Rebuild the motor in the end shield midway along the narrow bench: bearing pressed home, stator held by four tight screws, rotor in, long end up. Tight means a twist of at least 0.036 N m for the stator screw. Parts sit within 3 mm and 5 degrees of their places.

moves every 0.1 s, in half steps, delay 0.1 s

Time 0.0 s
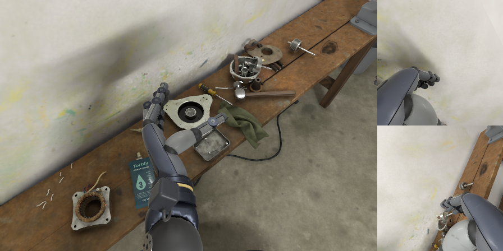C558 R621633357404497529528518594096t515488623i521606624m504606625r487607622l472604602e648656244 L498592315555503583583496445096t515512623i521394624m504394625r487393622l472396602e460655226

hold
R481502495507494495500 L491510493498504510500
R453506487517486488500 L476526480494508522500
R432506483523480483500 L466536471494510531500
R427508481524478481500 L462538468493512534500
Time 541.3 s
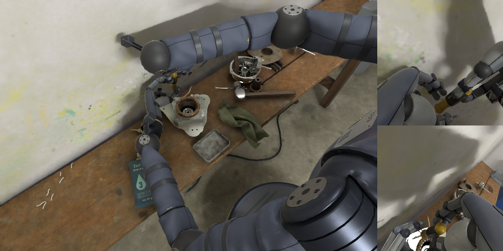C558 R483653389489599510552497586014t515532624i524561625m506560625r490543556l478542551e553602377 L481664389570506572570514430029t515475625i524431625m506432625r490460566l479461560e498662266

hold
hold
hold
Lt500494500i500505500m500504500
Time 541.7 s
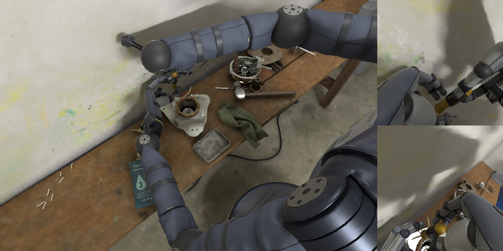C558 R483653389489599510551497586014t515532624i524561625m506560625r490543556l478542551e553602377 L481664389570506572570514430029t515475625i524431625m506432625r490460566l479461560e498662266

hold
Lt500494500i500505500m500504500
Lt500495500i500506500m500504500
Lt500499500i500505500m500504500
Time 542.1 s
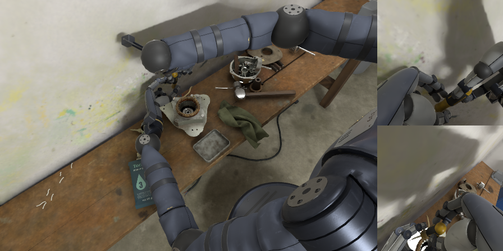C558 R483653389489599510551497586014t515532624i524561625m506560625r490543556l478542551e553602377 L481664389570506572570514430018t515470625i524437626m506436625r490460566l479461560e498662266

Li500506500m500504500
Lt500500499i499501499m500505500
Rt503512497i499494499 Lt500493498i499503499m500501499l500500499
Lt501488497i499504498m500501498r500500498l500499498
Lt501484496i499507498m500503498r500500497l501500497
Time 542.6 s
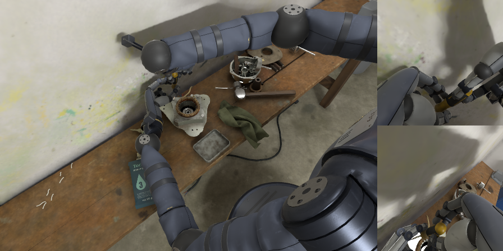C558 R483653389489599510551497586014t515532624i524562625m506560625r490543556l478542551e553602377 L481663389570506572570514430015t515470625i524439626m507439625r490460566l479461560e498662266

Lt501486496m499505498r500500497l501500497
Rt501508498i499495498m500497499 Lt501488497r500500497l501500497
Rt500502500i500498500m500499500 Lr500500497
Rt500499500i500501500m500501500 Lm500505498r500500497l500500498
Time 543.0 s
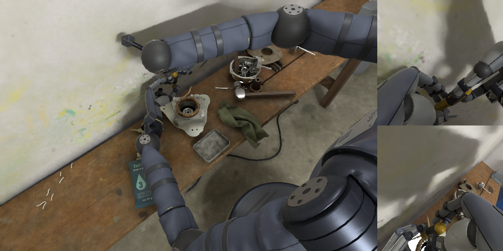C558 R483653389489599510551497586014t516532624i524562626m506560625r490543556l478542551e553602377 L481664389570506572570514430014t515468624i524439626m506439625r490460562l479461556e498662266

Rt500498500i500502500m500502500 Lr500500497l500500498
Rt500497500i500504500m500504500
Rt500496500i500506500m500505500 Lr500499497l500499498
Rt500493500i500508500m500508500r500498503l500498504
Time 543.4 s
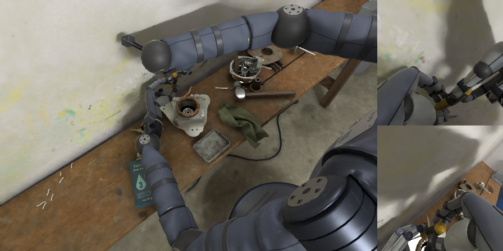C558 R483653389489599510551497586020t515529625i524565626m506563625r490543556l478542551e553602377 L481664389570506572570514430014t515468625i524439626m506439625r490460559l479461554e498662266

Ri500505500r500498506l500499503
Rr500499505l500498506 Lr500499499l500499499
Rr500500503
Rr500500502l501499504
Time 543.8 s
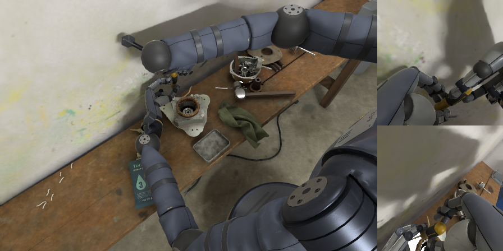C558 R483653389489599510551497586033t515523625i524571626m506570625r490541561l478539556e553602377 L481664389570506572570514430014t515468625i524439626m506439625r490459557l478459552e498662266

Rr500500502 Lr499499499l500499499
Rr500500502l501500502
Rr500500502
R501498502500490500500r500500502
R500498500505454496500
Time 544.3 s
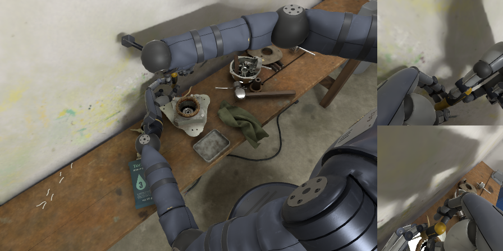C558 R483653389489599510551497586033t515522625i524571626m506570625r490541564l479539560e554602379 L481664389570506572570514430014t515468625i524439626m506439625r490458556l478458551e498662266

R499500498509418492500r500500501e538482573
R503502497511400489500e551486585
R506502498511394489500e564506588
R506502498511392489500e574516586
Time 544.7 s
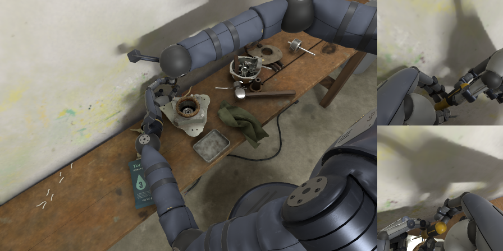C558 R483653388489599510492489599033t515522625i524571626m506570625r490541566l479539560e564600395 L481663389570506572570514430014t515468625i524439626m506439625r490458556l478458551e498662266

R504500500511392491500
R503498501511394491500
R503498503511394489500e568480558
R502498504509398490500
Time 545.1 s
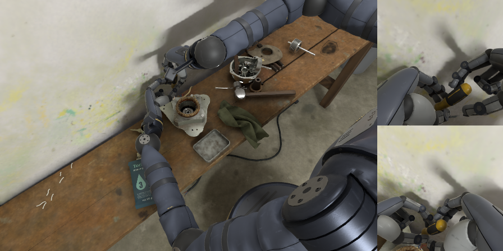C558 R484653388490599510423485562033t515522625i524571626m506570625r490541566l479539560e579599410 L481664389570506572570514430014t515468625i524439626m506439625r490458556l478458551e498662266

R500500504509404492500
R500500504508414492500e534478523
R500498504506426493500
R497496503504434494500
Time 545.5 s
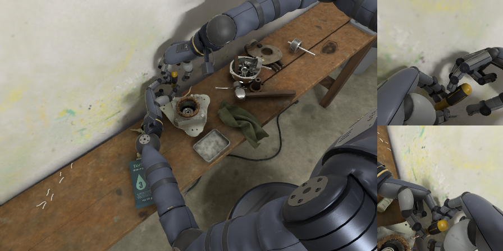C558 R484654389490599511401490499033t515522625i524571626m506570625r490541566l479539560e587595415 L481664389570506572570514430014t515468625i524439626m506439625r490458556l478458551e498663266

R497498503505436496500
R498498505507436495500
R498498505508436494500
R496498502508432492500
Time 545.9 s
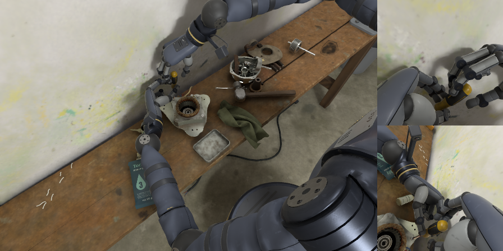C558 R484653389489599510412495453033t515522625i524571626m506570625r490541566l479539560e586599414 L481664389570506572570514430014t515468625i524439626m506439625r490458556l478458551e498663266

R496500500508420492500e452540464
R496500502509412492500
R497502497507438495500
R497500493504474498500
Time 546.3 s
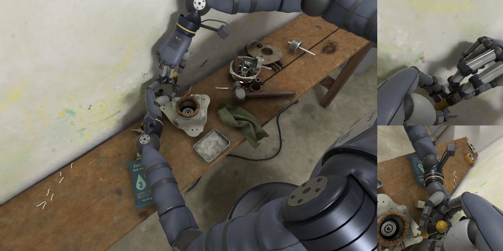C558 R483653390489599510451503413033t515522625i524571626m506570625r490541566l479539560e575604406 L481664389570506572570514430014t515468625i524439626m506439625r490458556l478458551e498662266

R500500496502494499500
hold
hold
hold
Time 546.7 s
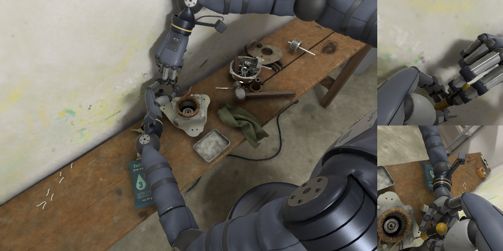C558 R483653389489599510456504410033t515522625i524571626m506570625r490541566l479539560e574604405 L481664389570506572570514430014t515468625i524439626m506439625r490458556l478458551e498662266

R497498499t500503499i500497499m500498500
R496498502t500505499i499496499
Rt500502500i500498500
Rt500503500i500498500l500500499
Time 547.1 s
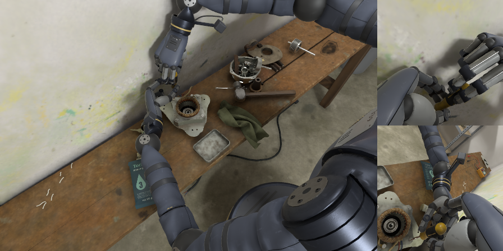C558 R482653389489599510456504410028t515526624i524568625m506569625r490541566l479539560e573604405 L481664389570506572570514430014t515468625i524439626m506439625r490458556l478458551e498662266

Rt499499500i500501500l500500499
Rl500501500
Rt500503500i500496500m500496500l500500501
Ri500496500
Ri500496500m500495500
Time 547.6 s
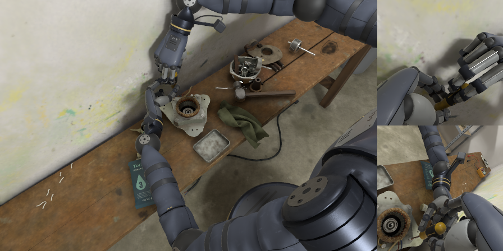C558 R482653389489599510456504410022t515528624i524565625m506566625r490541566l479539560e573604405 L481664389570506572570514430014t515468625i524439626m506439625r490458556l478458551e498662266

Rt500503500i500495500m501495500
Rt500503500m501495500
Rt500503500i500495500m500495500
Rt500499500i500501500m500495500 Lt500488496r500499500
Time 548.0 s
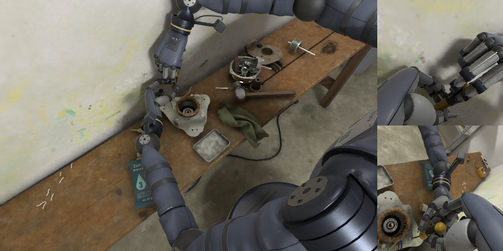C558 R482653389489599510456504410016t515530624i524562626m507561625r490541566l479539560e573604405 L481664389570506572570514430014t515468625i524439626m506439625r490458556l478458551e498662266

Rt500503499i499498499m500499499l500500499
Rt500508497i499496498m500498498r500500498l500500498
Rt500509498r500500497l501500497
hold
Rm500497499r500500497l501501497 Lt500491498i499506498m500504499
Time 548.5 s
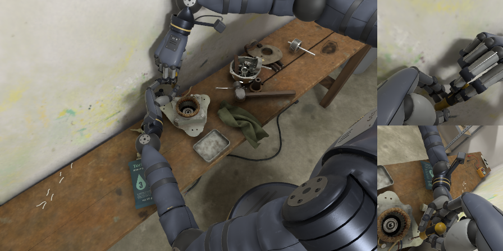C558 R482653389489599510456504410015t515531624i524562625m507560625r490541563l479539558e573604405 L481663389570506572570514430014t515468624i524439626m506439625r490457556l478458551e498662266

Ri499495499r500500497 Lt500497499i500502499m500501499
Rl501500498 Lt500501500i500499500m500499500
Rm499496498r500500497l500500498 Lt500502500i500498500m500498500
Rl500500498 Lt500503500i500497500m500497500
